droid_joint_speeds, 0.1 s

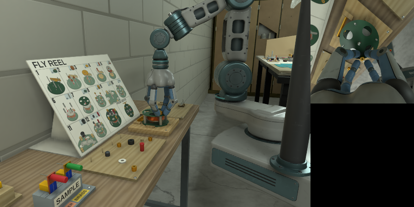R joints 6 -52 -8 133 0 55 -155, 404 164 75, 0 -1 -100, -94 -34 0, 24, tips 0 -21 157, 22 0 157, 0 22 157, -22 0 157. Torso joints 583. Base. Camera -233 713 317, 75 -62 -25, -64 -77 -1

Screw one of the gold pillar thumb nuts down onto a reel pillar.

[-0.01, 0.00, 0.01, -0.01, 0.00, 0.00, 0.00, 0.86, 0.000, 0.022, 0.006, -0.022, 0.000, -0.004, 0.000, -0.025, 0.000, 0.029, 0.000, 0.004, 0.000, 0.000, 0.000, 0.00]
